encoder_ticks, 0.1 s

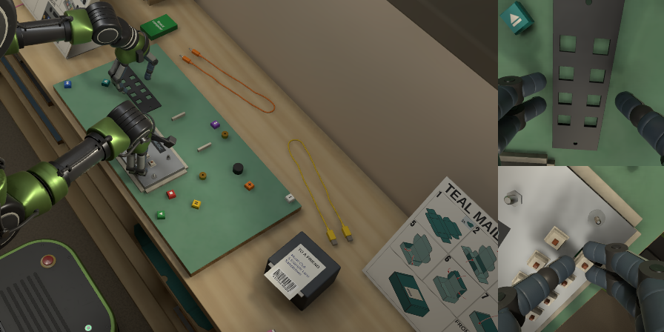R joints -17 -16 99 23 -50 143, 386 -93 53, -2 -1 -100, -71 -71 2, 7, tips 0 -14 145, 12 10 147, -12 10 147. L joints -11 -1 85 -10 -45 -165, 513 151 54, 0 0 -100, 100 -1 0, 59, tips 0 38 145, 12 -37 146, -12 -37 147. Torso joints 804. Base. Camera -6 -851 1215, 42 42 -80, 80 -60 10
1852,1870,3174,2304,1478,3675,7,0,-14,145,12,10,147,-12,10,147,1924,2037,3015,1938,1538,171,59,0,38,145,12,-37,146,-12,-37,147,804,0,0,2048

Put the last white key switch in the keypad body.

1852,1871,3172,2305,1479,3674,8,0,-15,145,12,12,147,-12,11,147,1922,2042,2983,1926,1562,189,49,0,34,145,12,-33,146,-12,-33,147,804,0,0,2048
